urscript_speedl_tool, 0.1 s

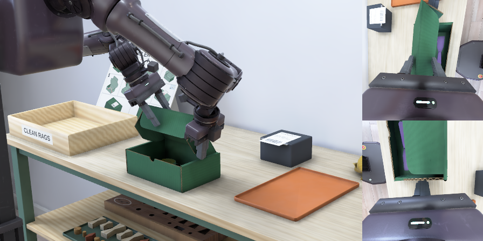R 37 534 1548, -11 92 38, 69 -21 70, 0. L -71 452 1649, 49 87 -4, -66 34 -67, 47. Base. Camera 631, -1 27 96, 100 4 0

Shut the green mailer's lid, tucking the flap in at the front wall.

speedl(in_tool([0.007, -0.003, -0.007, 0.00, 0.00, 0.00]), a=5) # right
rq_move(247) # right
speedl(in_tool([0.000, 0.000, 0.000, 0.00, 0.00, 0.00]), a=5) # left
rq_move(147) # left
set_base([0.000, 0.000, 0.00])
